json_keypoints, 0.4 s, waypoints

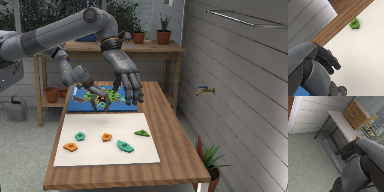R 739 -431 1230, 0 0 -100, 69 -72 0, 96, tips 17 -13 122, 29 106 123, 6 107 125, -18 107 121. L 504 219 891, 2 1 -100, -99 -16 -2, 38, tips 17 -20 123, 26 -74 125, 6 -74 125, -13 -40 66. Base. Camera 871 -1325 1560, -8 93 -35, 99 10 4
{"right": {"points": [739.8, -430.5, 1350.1, 699.0, -389.0, 1230.1, 779.6, -472.5, 1230.0], "thumb": [16.9, -12.7, 121.9], "index": [29.1, 106.0, 123.5], "middle": [5.6, 107.0, 124.6], "ring": [-18.0, 106.8, 121.1]}, "left": {"points": [502.3, 218.3, 1011.0, 475.8, 214.9, 890.5, 532.8, 224.0, 891.6], "thumb": [17.1, -19.7, 123.2], "index": [26.0, -74.0, 124.5], "middle": [5.6, -74.1, 124.6], "ring": [-13.1, -40.2, 66.3]}, "base": [0.0, 0.0, 0.000]}

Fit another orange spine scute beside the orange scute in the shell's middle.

{"right": {"points": [739.9, -430.5, 1350.0, 699.2, -389.0, 1230.1, 779.8, -472.5, 1230.0], "index": [29.1, 105.9, 123.5]}, "left": {"points": [465.5, 62.7, 1012.7, 437.5, 60.8, 892.5, 494.8, 65.2, 892.9], "thumb": [17.2, -19.7, 123.2], "index": [26.2, -74.2, 124.5], "middle": [5.6, -74.4, 124.6], "ring": [-13.2, -40.3, 66.3]}}
